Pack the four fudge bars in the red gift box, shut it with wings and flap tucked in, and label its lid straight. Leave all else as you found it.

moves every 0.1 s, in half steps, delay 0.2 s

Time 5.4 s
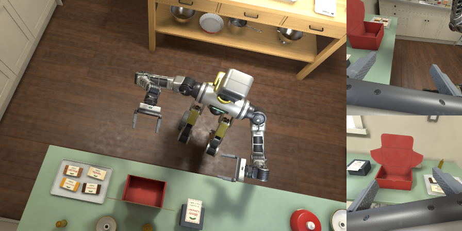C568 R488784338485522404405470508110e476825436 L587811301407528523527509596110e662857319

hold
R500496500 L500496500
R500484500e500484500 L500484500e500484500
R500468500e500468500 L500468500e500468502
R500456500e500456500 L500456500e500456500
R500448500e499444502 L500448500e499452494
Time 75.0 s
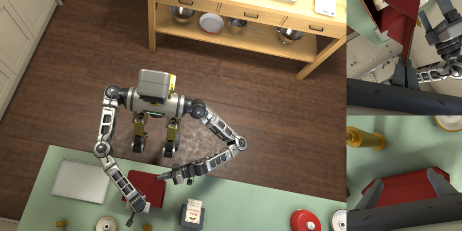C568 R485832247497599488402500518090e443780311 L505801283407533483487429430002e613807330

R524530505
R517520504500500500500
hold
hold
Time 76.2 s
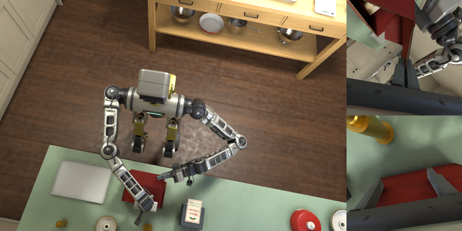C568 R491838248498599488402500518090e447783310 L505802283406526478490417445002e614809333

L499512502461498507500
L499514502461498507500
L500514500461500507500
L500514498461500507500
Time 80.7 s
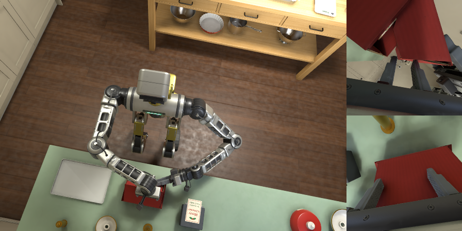C568 R494817261496598479402500518090e435771312 L504823279406522475491411456030e612819338

R503524520484500504500 L502524508500500500488
R505526521484500504500 L502526508
R503528520484500504500 L501526506
R502526518488500503500 L501520504498500500500
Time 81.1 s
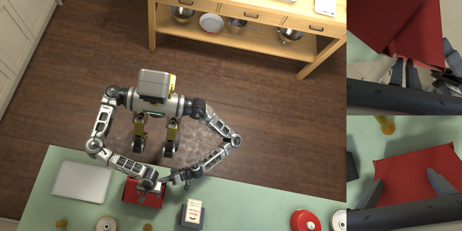C568 R494821265494595468402500519090e432772312 L505827281405521475491411456007e612821340

R503524514494498501500 L501512504
R502516508498498500500 L507502513
R501512506500500500500 L518496523496498501500
R501512504498500500500 L542498529490494502500
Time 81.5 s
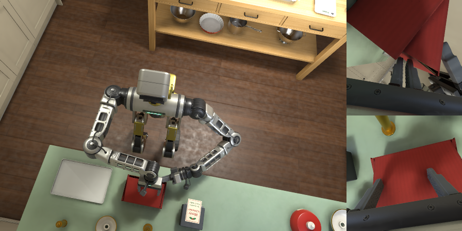C568 R495824267493591460402500518090e430773313 L505831283405522476491411456007e612823342

R501514504494500501500 L565504532484490502509
R499520506488500503500 L580508518478488501500e534478584
R500526508481500505500 L586514498474486502504e518496584
R499532506479500505500e506502499 L592518480472484503500
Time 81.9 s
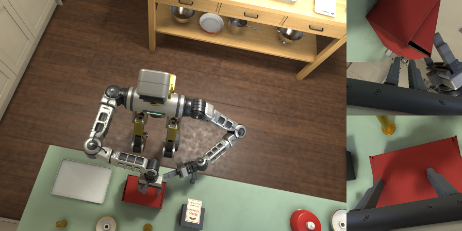C568 R495827269492589454402501518090e430774313 L519832289407517467494406466017e620817358

R501534504481500505500 L595516469470484503505
R500526502484500504500 L594514455474484502500
R500520502490500502500 L589514442478486501500
R500512500494500501500 L581510434480488501500
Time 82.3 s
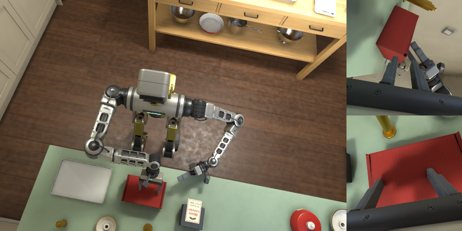C568 R495833270490580441402500518090e431775312 L539835282412508454499401486026e617824373

L572508432484490502500
L553506444490494500500
L534504463494496499500
L518502481
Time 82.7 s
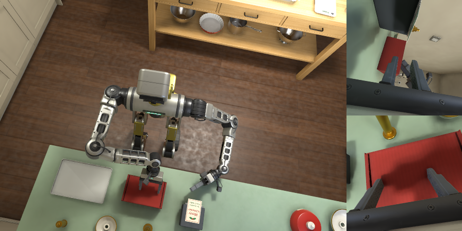C568 R495834270489578439402500518090e431776312 L554837270415501447500400498026e613830370

hold
L500500498
hold
hold
L498500492
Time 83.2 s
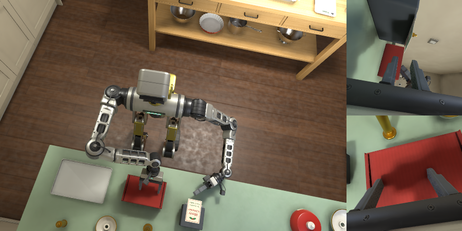C568 R495834270489578439402500518090e431776312 L557837266416500446500400500026e612831367

L497500480
L495500468
L493500463
L494500465
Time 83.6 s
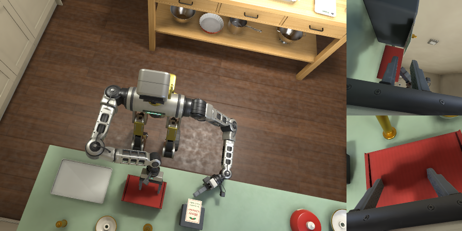C568 R495834270489578439402500518090e431776312 L556837263416501446500400500026e612831365

L495500472
L498500484
hold
L500500498
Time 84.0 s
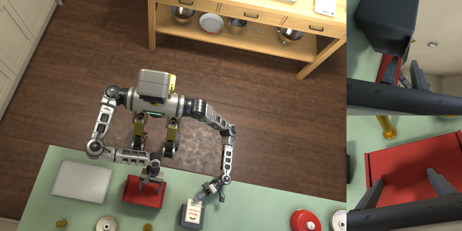C568 R495834270489578439402500518090e431776312 L555837256416501446500400500026e610832357

L500500500500500500474
hold
hold
hold
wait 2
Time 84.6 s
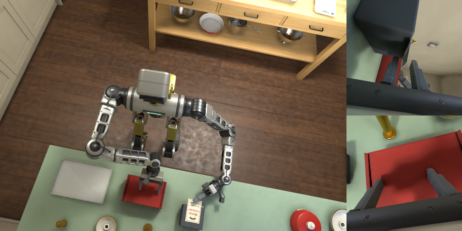C568 R495834270489578439402500518090e431776312 L555837256416501446500400500000e610832357

hold
hold
R500486500 L500486502
R498468499502500500492 L501468506
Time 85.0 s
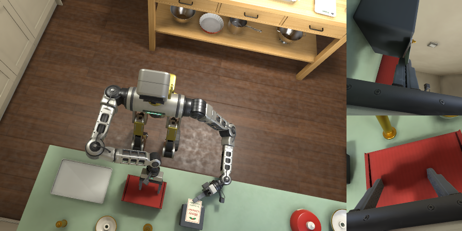C568 R495834270489578439402500518090e431776312 L555837256416500446500400500000e610832357

R492452494500490500500 L497446513
R488450491498478500481 L486434518
R482464486496470499500 L457444525
R480482484496464499492 L429466529502500500500
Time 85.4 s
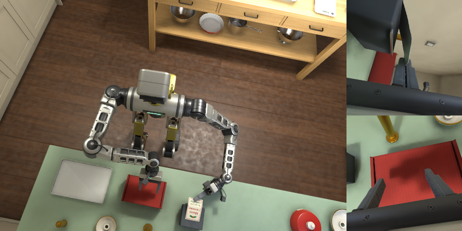C568 R494826269494578438401500510069e426771314 L554826258416501446500400500000e614827359

R478490485496464499500 L412486529
R478492487496464499488 L406496528502500501500
R478494487494464499500 L404500529502500501500
R478494487494464499488e447500529 L406502528504500499500
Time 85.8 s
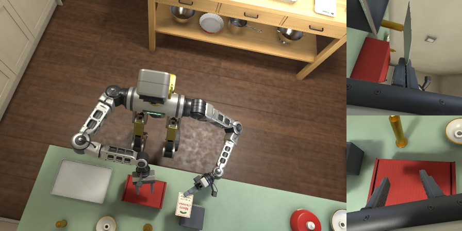C568 R489823266509576436401501486050e416771317 L538822264416501446499400498000e616824359

R483494490496470499500 L420502525
R486494491498476499500 L435500521
R488496493498478499487 L441500518502502500500
R488496493498478499500 L444500517
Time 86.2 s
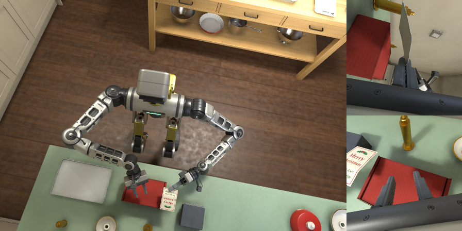C568 R485821263527574438408500460037e404772324 L517822271416502446500400496000e617820349

R488496493498480500500 L448500516
R488496495498482500500 L452502515502500500500
R488496495498482499492 L452504515
R486496493498476499500 L437504521504500499500
